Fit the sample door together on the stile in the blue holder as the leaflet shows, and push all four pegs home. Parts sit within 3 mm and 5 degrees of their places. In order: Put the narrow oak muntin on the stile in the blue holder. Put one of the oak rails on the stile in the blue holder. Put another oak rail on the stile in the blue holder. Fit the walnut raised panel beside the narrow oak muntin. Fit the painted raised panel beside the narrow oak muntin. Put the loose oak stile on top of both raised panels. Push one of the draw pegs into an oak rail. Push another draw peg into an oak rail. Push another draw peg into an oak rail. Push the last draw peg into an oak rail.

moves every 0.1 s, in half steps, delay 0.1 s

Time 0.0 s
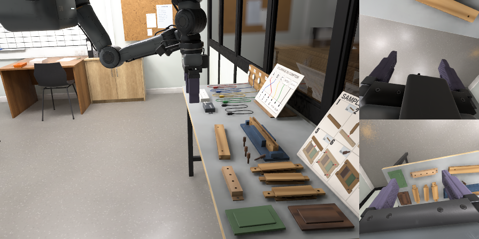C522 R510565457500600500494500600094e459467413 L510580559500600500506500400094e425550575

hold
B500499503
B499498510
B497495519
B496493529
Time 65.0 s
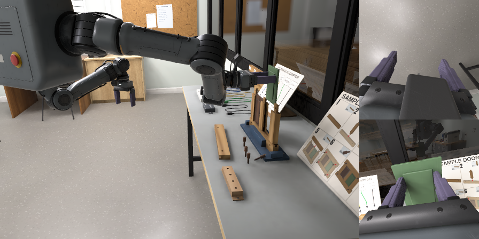C522 R592569527600500507507499400061e522534454 L425621616500600500587500450094e365591553

R500510500
R502510501
R502512501
R500512500
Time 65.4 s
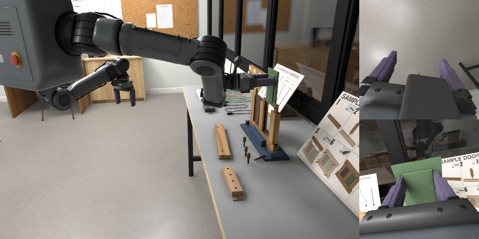C522 R592572527600500507507500400061e522535455 L425621616500600500587500450094e365591553

R500510500
R500508500
R500506500
R500506500
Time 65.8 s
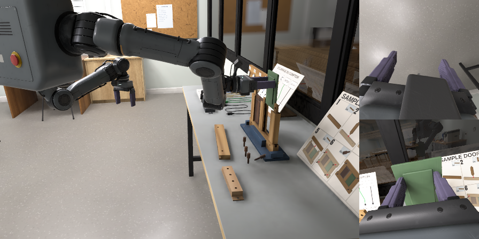C522 R592574527600499507507499400061e522536456 L425621616500600500587500450094e365591553

R498508499
R498512499
R498500499500500500500
R496502499499500502500
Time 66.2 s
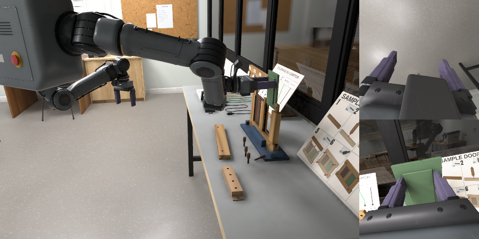C522 R593574527600498507507500400061e522536456 L425621616500600500587500450094e365591553

hold
hold
hold
hold
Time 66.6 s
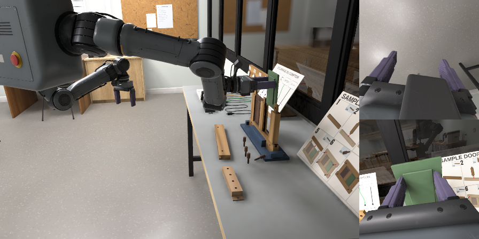C522 R592574527600499507507500400061e521536456 L425621616500600500587500450094e365591553

R498500499499502502500
R498498499
R497494501
hold
hold
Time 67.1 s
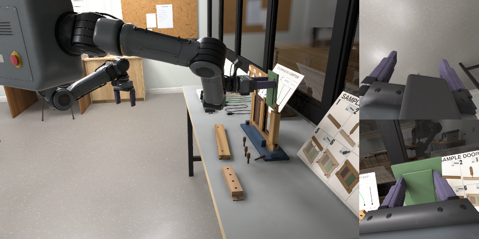C522 R592573527600500506506499400061e522535456 L425621616500600500587500450094e365591553

hold
R500500500502500501500
R499502502
R499504502
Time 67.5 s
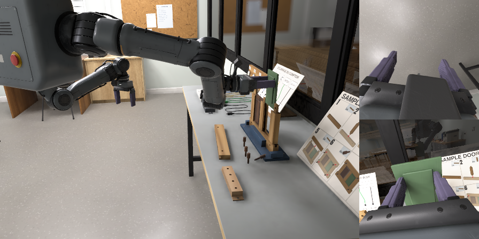C522 R592573527600500506506500400061e522535456 L425621616500600500587500450094e365591553

R500506500
R500506500
R500508500500498500500
R500510500
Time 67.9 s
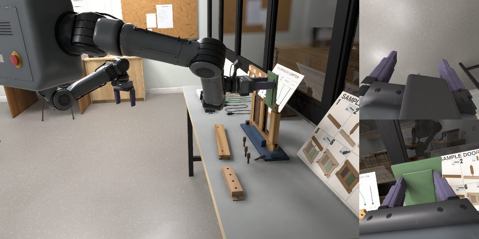C522 R592575527600500506506500400061e521536456 L425621616500600500587500450094e365591553

R500510500
R499508502
hold
hold
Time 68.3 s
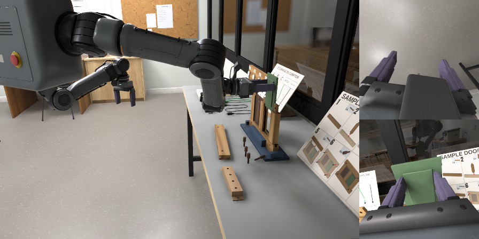C522 R592577527600500507507500400061e521537457 L425621616500600500587500450094e365591553

hold
R502518501
R502540501
R500548500
R498548499
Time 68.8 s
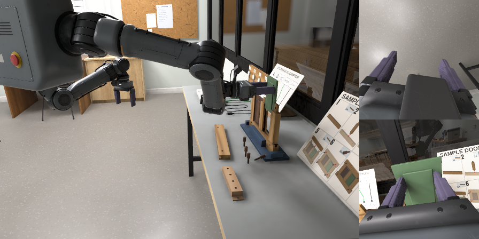C522 R592581527600500507507500400061e521539458 L425621616500600500587500450094e365591553

R500546500500502500500
R500546500
R500546500
R500546500
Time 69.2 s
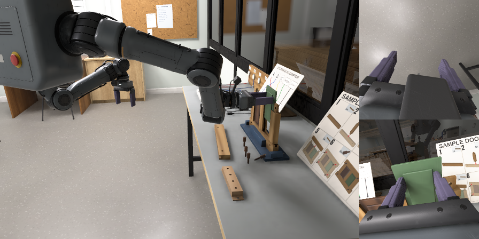C522 R592593527600500506506500400061e519546463 L425621616500600500587500450094e365591553

R500546500
R500546500
R500538500
R500530500
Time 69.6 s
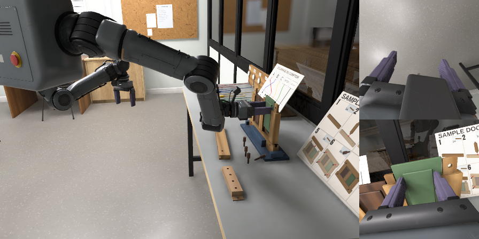C522 R592603527600500506506500400061e517552466 L425621616500600500587500450094e365591553

R500520500
R500514500
R500510500
R500506500
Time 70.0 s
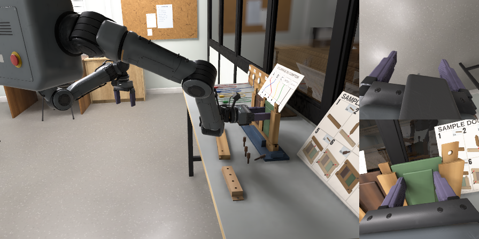C522 R592607527600500506506500400061e516554467 L425621616500600500587500450094e365591553

hold
hold
R500500500498500499510
R500500500498500499503
R500500500500500500500
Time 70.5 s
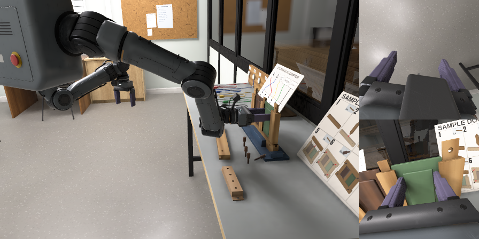C522 R592608527600500506506499400061e516554467 L425621616500600500587500450094e365591553

hold
hold
hold
hold
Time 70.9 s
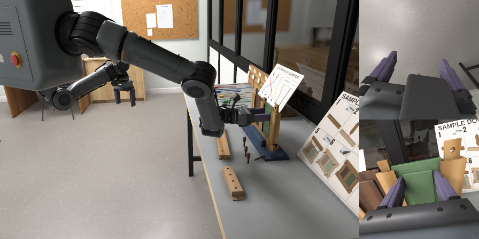C522 R592608527600500506506500400064e516554467 L425621616500600500587500450094e365591553

hold
R472502500504500506500
R444506500512502513496
R440510505525504525500
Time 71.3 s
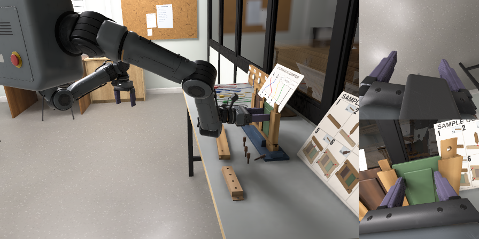C522 R586608527600505505505504400064e516553466 L425621616500600500587500450094e365591553

R450514509534506534493
R462512511533506536500e506480445
R469510514531508536500e502484443
R472510517530510533500e492498443
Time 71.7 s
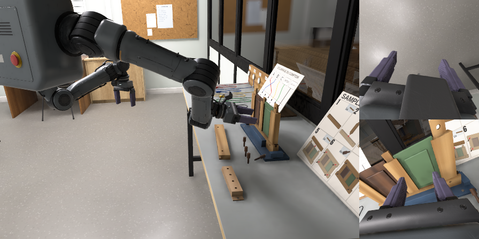C522 R576611530596529504495529404057e517550456 L425621616500600500587500450094e365591553

R472510517529510530500e484516451
R473510515525510529500e477532459
R475512516523512528500e470546467
R476512519523514530500e460562481
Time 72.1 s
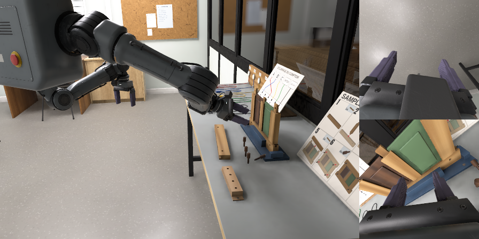C522 R570614534587549504479545413057e512556447 L425621616500600500587500450094e365591553

R472512522524518533500e448580495
R470514523528520534500
R467516526529526537500
R463520529529534543500
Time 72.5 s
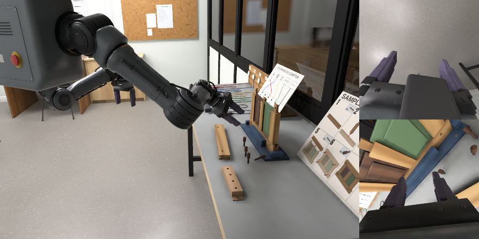C522 R563618538572569503453552429057e498577450 L425621616500600500587500450094e365591553

R462522533529538547500
R462524533527540547500
R463526529523544547500
R464528527519546546500
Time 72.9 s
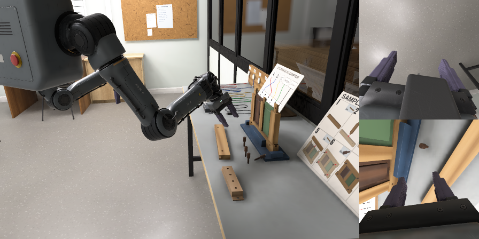C522 R555623545543590502418540459057e479592472 L425621616500600500587500450094e365591553

R467528526513548545500
R470530523508548546500
R474532518506542541500
R480536512502534533500
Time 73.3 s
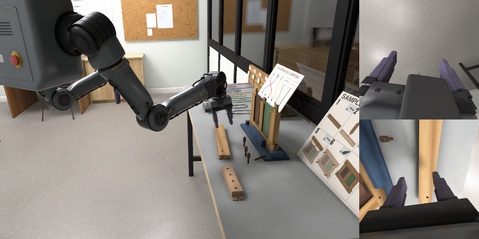C522 R548630550510599500401510494057e475590491 L425621616500600500587500450094e365591553

R487534506500524522500
R494526504499512508500
R499516502499504502500
hold
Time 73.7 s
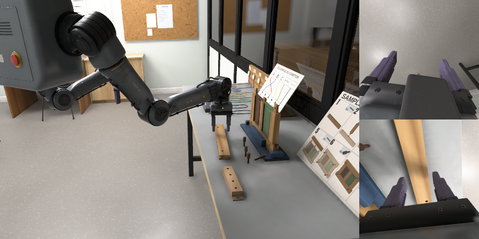C522 R546636551500600500400500506057e476588495 L425621616500600500587500450094e365591553

hold
R501500498
hold
R500506500
R502516501
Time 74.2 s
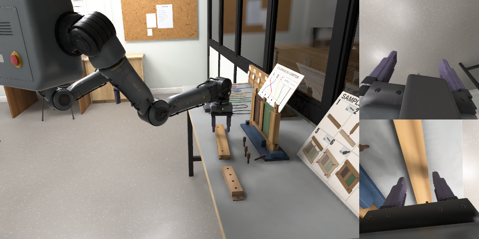C522 R546637551500600500400500506057e476588495 L425621616500600500587500450094e365591553

R500522500
R501522498
R500520500
R500512500
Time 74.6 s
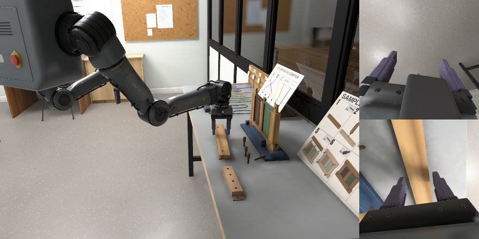C522 R546641551500600500400500506057e475588495 L425621616500600500587500450094e365591553

R500506500
hold
hold
R500500500500498500479
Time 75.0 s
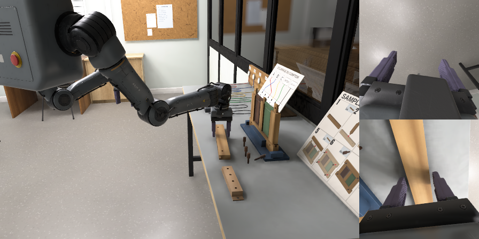C522 R546643551500600500400500506057e475588495 L425621616500600500587500450094e365591553

hold
hold
hold
hold
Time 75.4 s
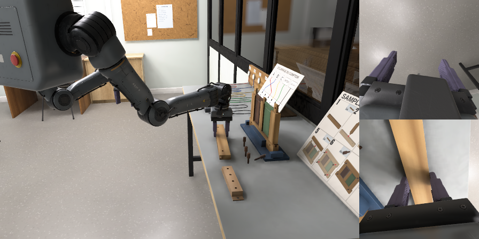C522 R546643551500600500400500505045e475588495 L425621616500600500587500450094e365591553

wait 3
R502470501500500494500
R508442501501500487500
R520430499502498473500
R532428500502498456500
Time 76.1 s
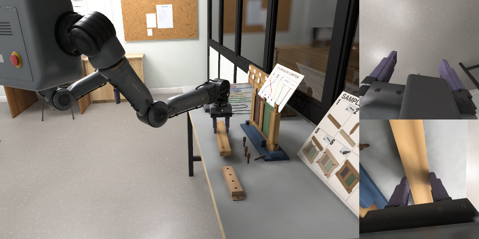C522 R547634551508600500400508505045e475590490 L425621616500600500587500450094e365591553

R541424499502496443500
R551420500501496436500
R559414503502496434500
R561412504502494434500
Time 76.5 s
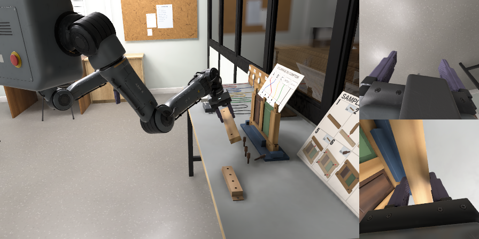C522 R557617551550586502414550503045e488586471 L425621616500600500587500450094e365591553

R554422504501494442500
R547436501501496453500
R542442501501498458500
R538450502500498461500
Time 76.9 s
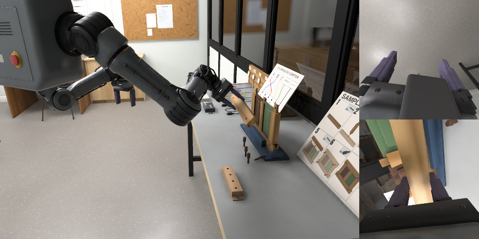C522 R568601552581558505442581501045e508566460 L425621616500600500587500450094e365591553

R534458500498498467500
R528464500499498470500
R526466499498500471500e530434527
R531466497499500470500e522444536
